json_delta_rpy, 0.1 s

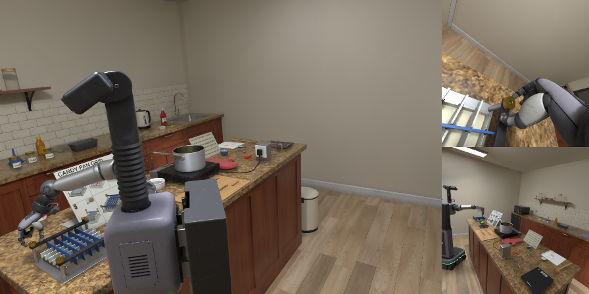R 523 -389 91, -1 0 -100, 90 43 -1, 22, tips 12 15 105, 13 63 105, 5 36 62, -9 33 55. Base. Camera -100 666 657, -8 -96 -26, -99 11 -8

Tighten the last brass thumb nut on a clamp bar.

{"arm": {"position": {"x": -0.4, "y": 0.1, "z": 0.2}, "rotation": {"roll": 0.0, "pitch": -0.2, "yaw": 10.2}}}
